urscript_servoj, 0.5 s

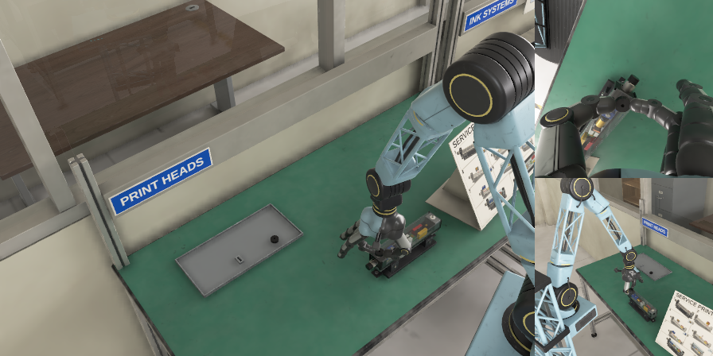R joints -2 21 -18 137 20 23 -46, 485 -103 88, 3 1 -100, 97 23 3, 20, tips 0 -24 157, 30 95 177, 0 19 159, -30 106 172. Torso joints 479. Base. Camera 107 789 1279, 47 -56 -68, -81 -57 -8
servoj([-0.0373, 0.3665, -0.3189, 2.3915, 0.3416, 0.3992, -0.8037])
rq_move(222)
set_thumb([0.000, -0.024, 0.157])
set_index([0.030, 0.095, 0.177])
set_middle([0.000, 0.019, 0.159])
set_ring([-0.030, 0.106, 0.172])
set_torso([0.479])
set_base([0.000, 0.000, 0.0000])

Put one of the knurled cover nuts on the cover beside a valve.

servoj([-0.1222, 0.3762, -0.4026, 2.3927, 0.3887, 0.4016, -0.5543])
rq_move(218)
set_thumb([0.000, -0.025, 0.157])
set_index([0.030, 0.094, 0.177])
set_middle([0.000, 0.020, 0.159])
set_ring([-0.030, 0.107, 0.172])
set_base([0.000, 0.000, 0.0001])
